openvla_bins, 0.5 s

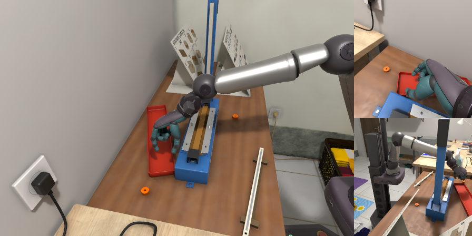R -38 99 726, -3 95 31, -97 -10 22, 25, tips 15 19 124, 15 75 126, 6 44 74, -10 40 66, -22 39 59. Base. Camera 596, -4 -81 -59

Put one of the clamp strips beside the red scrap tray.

173 73 179 78 125 140 9 128 136 127 129 116 127 128 128 128 128 128 128 128 128 128 128 128 128
